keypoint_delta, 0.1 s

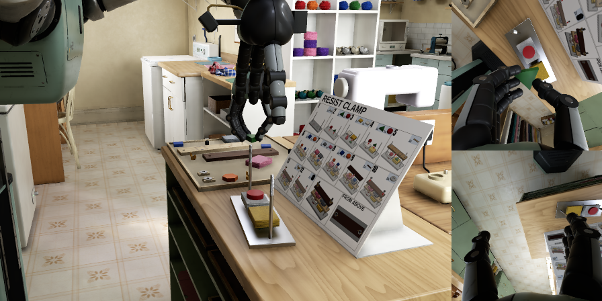R 58 119 650, 0 100 0, -17 0 99, 126, tips 0 -75 145, 23 74 147, 0 74 147, -23 74 147. L 60 253 990, -1 100 0, 90 1 -43, 20, tips 0 19 144, 23 -18 146, 0 -19 146, -23 -13 145. Base. Camera 461, 0 28 96, 100 0 0

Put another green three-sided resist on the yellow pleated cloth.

R500500500t500500500i500500500m500500500r500500500 L515510444485499501517500497t500493497i500506498m500506498r500500500 B500500500
